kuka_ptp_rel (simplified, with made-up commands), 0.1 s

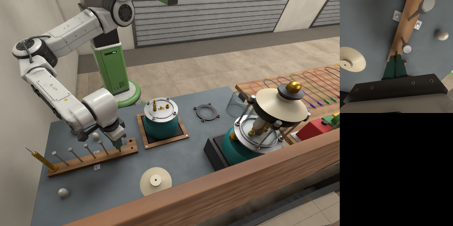R joints 81 79 -96 96 -102 85 91, 733 -234 83, 0 0 -100, -96 -26 0, 7. Torso joints 440. Base. Camera 1107 -257 637, -54 39 -75, 55 83 4

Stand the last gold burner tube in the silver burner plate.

PTP_REL {A1 -0.31, A2 1.67, A3 1.56, A4 1.59, A5 1.81, A6 1.53, A7 1.58}
GRIP(4.3)
